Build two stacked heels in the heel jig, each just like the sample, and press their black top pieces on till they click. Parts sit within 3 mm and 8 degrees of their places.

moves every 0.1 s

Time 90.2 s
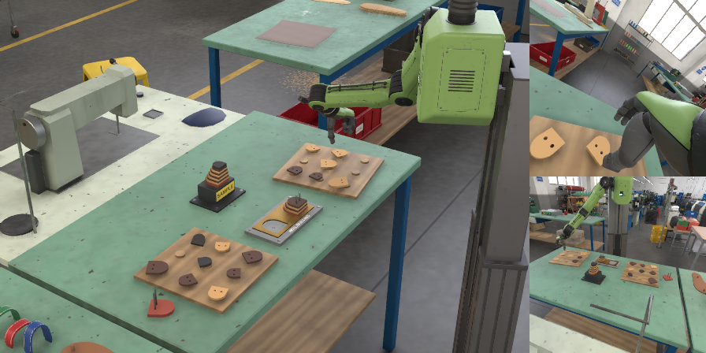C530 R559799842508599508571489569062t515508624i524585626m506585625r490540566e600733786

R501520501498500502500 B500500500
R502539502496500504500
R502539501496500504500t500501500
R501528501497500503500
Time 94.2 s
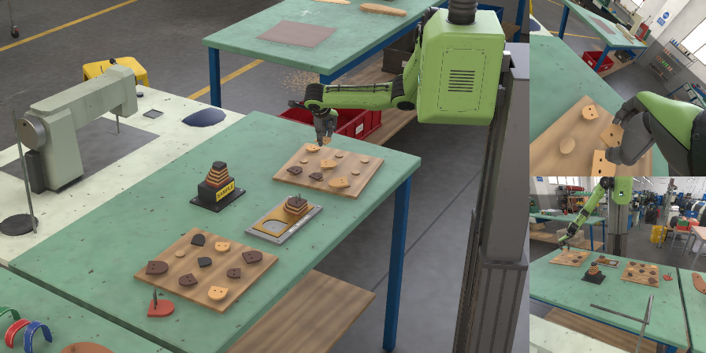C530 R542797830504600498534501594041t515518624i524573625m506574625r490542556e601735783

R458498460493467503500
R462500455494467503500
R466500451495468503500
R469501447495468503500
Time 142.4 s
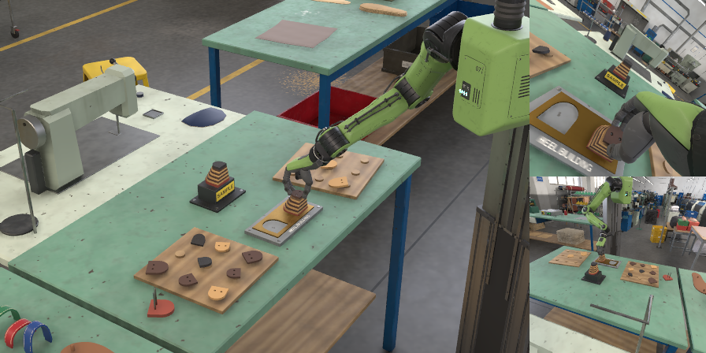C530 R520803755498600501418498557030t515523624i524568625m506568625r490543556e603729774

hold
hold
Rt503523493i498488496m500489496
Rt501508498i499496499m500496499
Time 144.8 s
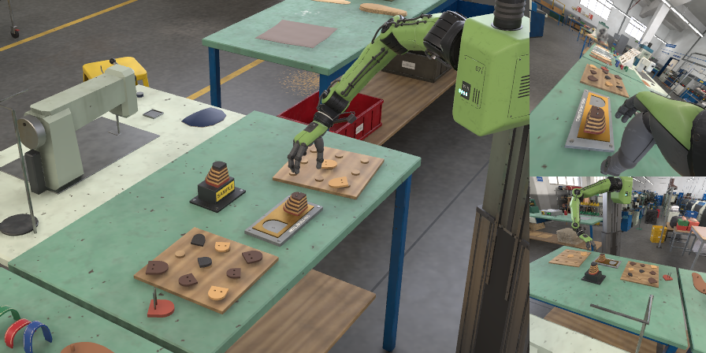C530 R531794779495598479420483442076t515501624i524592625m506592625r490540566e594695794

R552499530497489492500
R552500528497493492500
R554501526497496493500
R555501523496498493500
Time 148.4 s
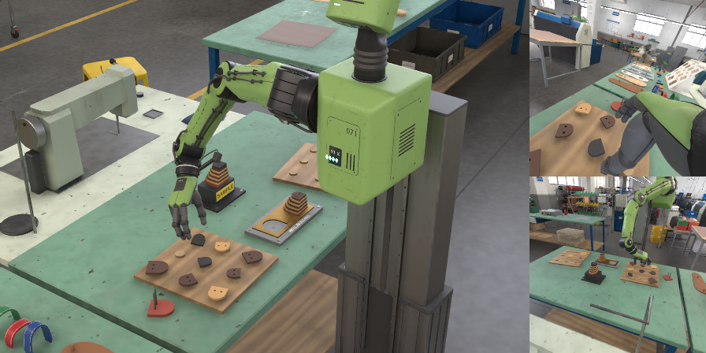C530 R448793693525594477455490411076t515501624i524592625m506592625r490540566e479693705

B501500508
B498500521
B497500539
R499499497 B496500553
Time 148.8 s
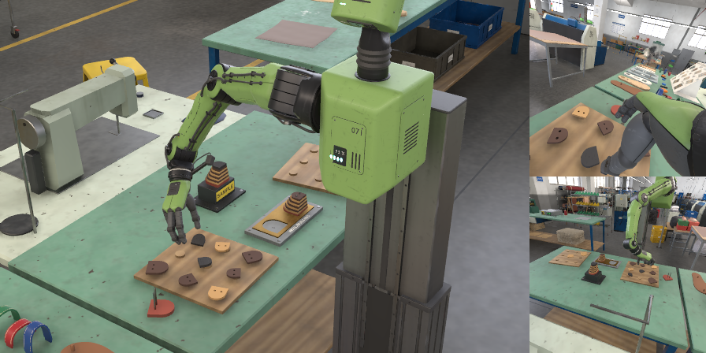C530 R444793686527594478462490408076t515501624i524592625m506592625r490540566e474693701

B495500563
B495500569
R501499500500500500500 B495500570
B495500566
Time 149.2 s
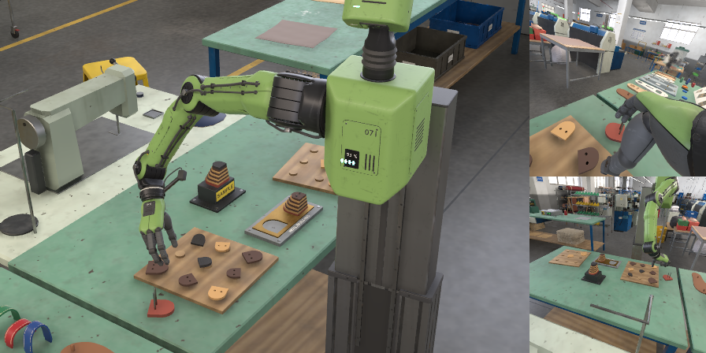C530 R433793662531594484481490402076t515501624i524592625m506592625r490540566e460693684

R500500500 B496500558
R500500500 B497500547
B497500532
R501500501 B498500515
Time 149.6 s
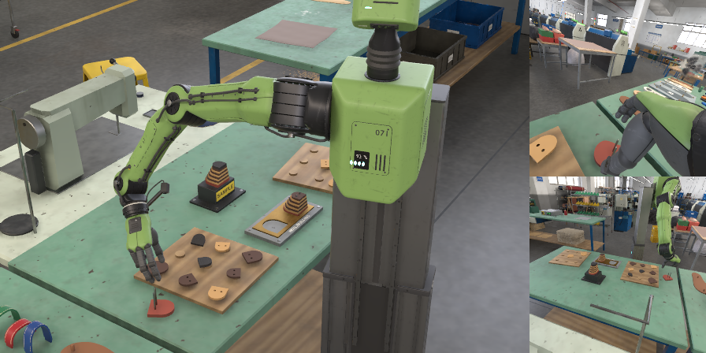C530 R429793647533594489494490401076t515501624i524592625m506592625r490540566e452693671

R501500503
hold
hold
hold
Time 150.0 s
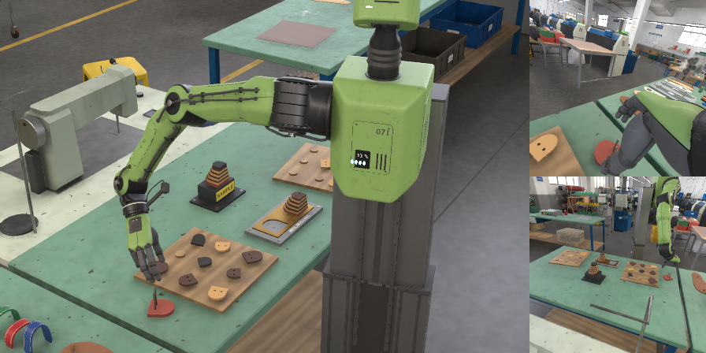C530 R429793648532594488494490401076t515501624i524592625m506592625r490540566e452693670

hold
hold
R500514490505503504500
R499529482509506509500
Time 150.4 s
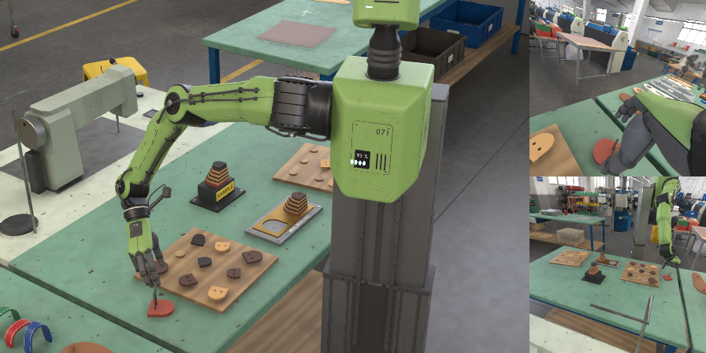C530 R429797646528596492491494401076t515501624i524592625m506592625r490540566e452693671

R501539484509507516500
R502543492506507519500
R502528498502504513500
R501510500
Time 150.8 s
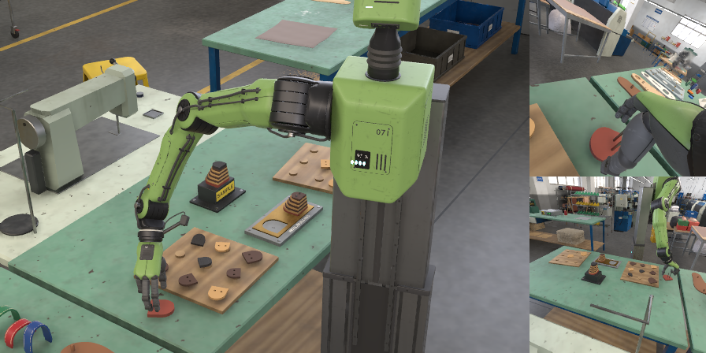C530 R429811643508600497484498401076t515501624i524592625m506592625r490540566e458700674

R499502500500500501500
hold
R500502500501501501500
R500510500501503504500
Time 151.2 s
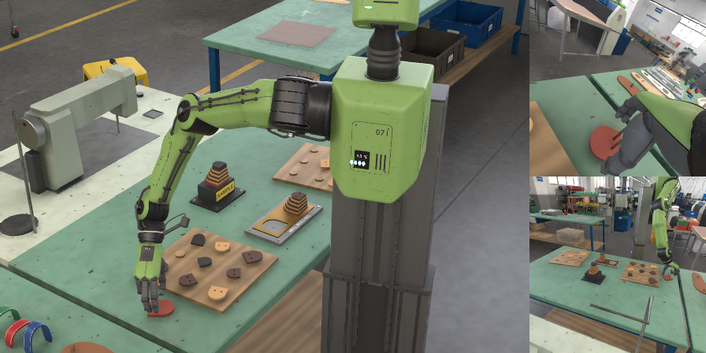C530 R429812643507600498483499401076t515501624i524592625m506592625r490540566e459700674

R500518500501505507500
R501519500501505507500
R501515500501503505500
R500508499
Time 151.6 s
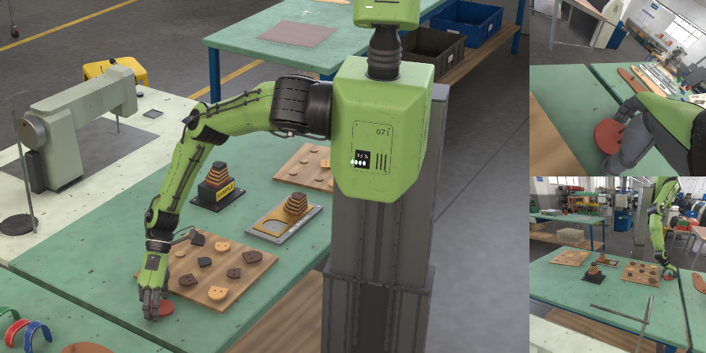C530 R428819643498600499477498403077t515500624i524592625m507592625r490540566e464707674

R500503499500501501500
Rt500502500
hold
Rt501506500i500496500m500496500
Rt501508500i500495500m500495500
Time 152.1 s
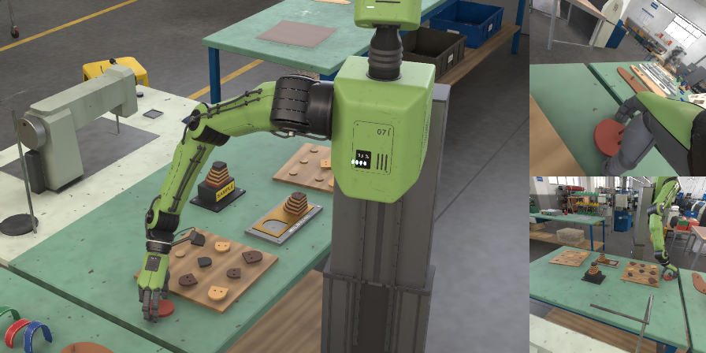C530 R428819643497600499477499403076t514500624i524590625m507591625r490540566e464708674

Ri500495500
R500502500i500494500m500495500
Rt500508500m500495500
Ri500494500m500495500
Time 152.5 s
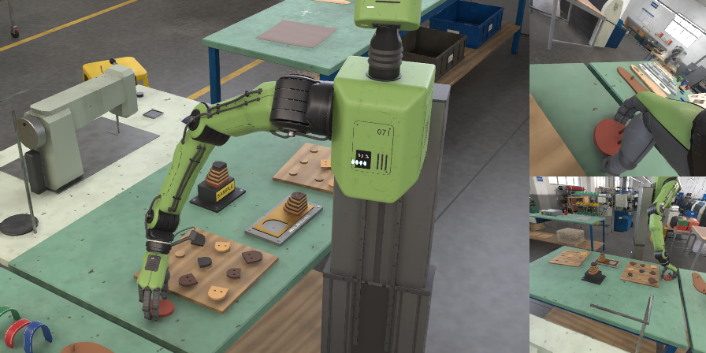C530 R428819643498600499477499403068t515503624i524587625m507585625r490540566e464708674

Rt500508500i500494500m500495500
Ri500494500m500495500
Rt501508500i500494500m500495500
Rm500495500
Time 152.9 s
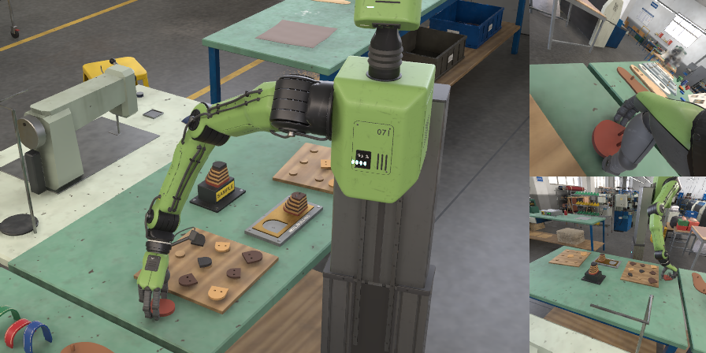C530 R428819643498600499477499403062t514505624i524583625m507580625r490540566e464708674

Ri500494500m500495500
Rt501503501m500501500
Ri499495500
Ri499495500
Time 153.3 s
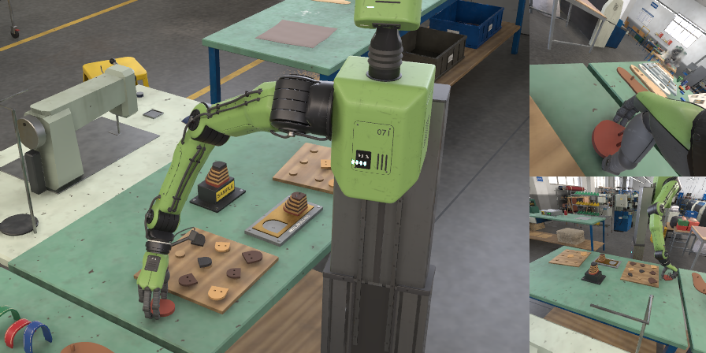C530 R428819642498600499477499403061t514504624i524579625m507581625r490540566e464708674

Rt500503500i500495500
Rt501502500
Ri500495500
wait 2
Ri500495500
Rt501506501i500499500m500499500
Rt501512501i499496500m500496500r500500498
Rt501518500i499493499m499493499r500500497
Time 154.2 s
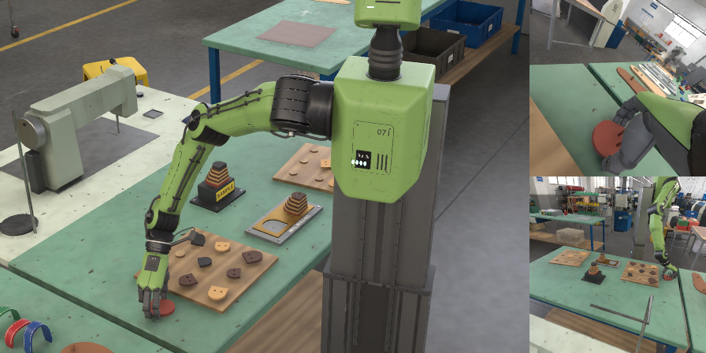C530 R428819642498600499477499403059t515505624i524578625m507580625r490540565e464708674

Rt501518499
R500502501t501518499i499493499m500494499r500500497
R499497500499499498500m500494499r500500497
R499488499500498495500i500493499m500493499
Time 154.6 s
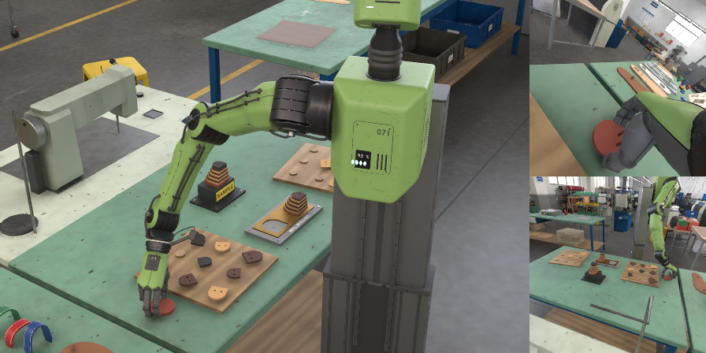C530 R428819643499600499477499403056t515507624i523576625m506579625r490540561e464707674

R497468497499496487500i500492499r500501497
R495451495497494479500
R491446485493493476500
R486449475490494479500r500501498
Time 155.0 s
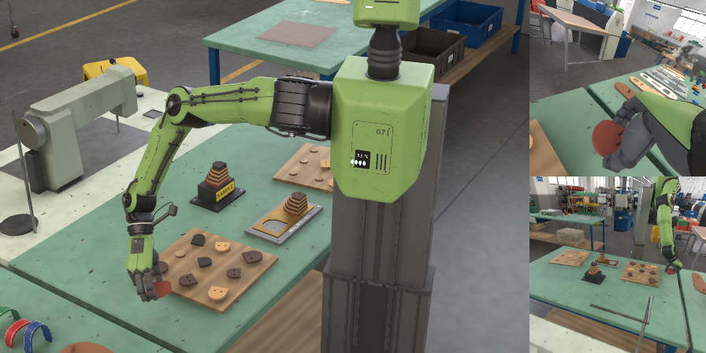C530 R427801640524597496485499401056t515507624i524576625m506579625r490541558e451693669

R483456464489494484500
R482462456490495489500
R482467451491496493500r500501499
R483471448491498496500
